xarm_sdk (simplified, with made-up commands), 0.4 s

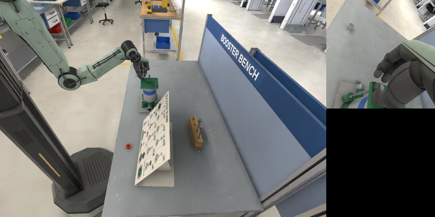R 575 12 217, 9 -11 -99, 75 66 0, 27, tips 15 32 148, 30 78 150, 8 79 150, -13 48 80. Base. Camera 160 -857 808, 42 60 -68, 84 -54 4
arm.set_servo_cartesian([575.0, 11.7, 217.3, -179.9, 7.9, 131.0])
arm.set_gripper_position(201)
arm.move_thumb(14.9, 32.3, 148.3)
arm.move_index(30.4, 78.2, 149.8)
arm.move_middle(7.6, 79.2, 150.0)
arm.move_ring(-13.4, 48.2, 79.5)
base.move(0.0, 0.0, 0.0)

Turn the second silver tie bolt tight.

arm.set_servo_cartesian([575.3, 9.2, 216.2, -180.0, 7.9, 131.1])
arm.set_gripper_position(193)
arm.move_thumb(19.6, 33.8, 148.7)
arm.move_index(30.3, 77.6, 150.0)
arm.move_middle(7.6, 79.3, 150.0)
arm.move_ring(-13.4, 48.2, 79.7)
base.move(-0.1, 0.0, 0.0)
